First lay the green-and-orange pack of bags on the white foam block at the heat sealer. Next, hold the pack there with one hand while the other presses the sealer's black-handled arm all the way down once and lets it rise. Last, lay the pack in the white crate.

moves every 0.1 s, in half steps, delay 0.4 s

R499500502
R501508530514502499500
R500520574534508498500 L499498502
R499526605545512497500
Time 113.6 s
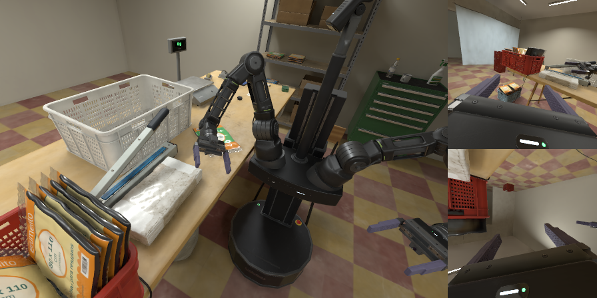C536 R498630389514507401594532516110e533561488 L616630320402507481482508598110e713594406

R496528611551512496500 L502498504
R494532611554512496500
R494532611554512496500
R497530614552512495500
R498530615552512495500
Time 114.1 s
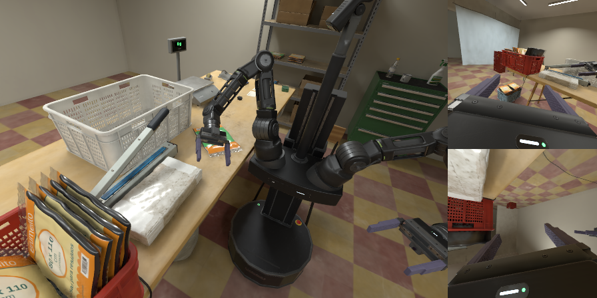C536 R498634406508532405595526517110e547562503 L616630320402507481482508598110e713594405

R497530616552512495500
R497528616552512495500
R498526618552510495500
R500526616553510493500
R500526619553512493500
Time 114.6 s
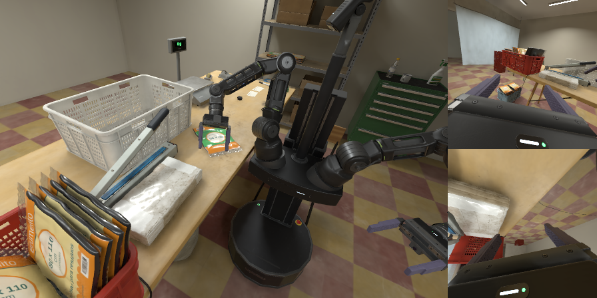C536 R497643437499572431598515514110e572562502 L616630320402507481482508598110e713594406

R500524619552512495500
R500522619552512495500
R500520619552512495500
R500520619553512493500
R501518620553512493500
